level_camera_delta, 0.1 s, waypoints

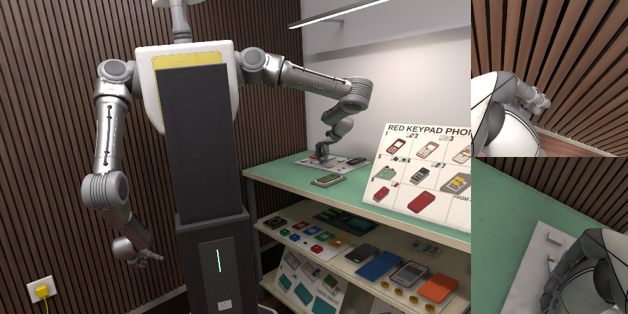R 400 444 1449, -12 99 -6, -43 0 90, 0, tips 18 41 122, 20 59 124, 7 47 77, -11 43 68. L -434 696 1115, 57 66 49, 81 -36 -46, 104, tips 9 10 133, 25 -112 135, 6 -113 135, -11 -113 131. Base. Camera 1319, -3 25 97, 99 11 0

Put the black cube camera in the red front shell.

R499495500501501500500t501506498i501496498m500500497r500501497 L500500500m500500500 B500500500
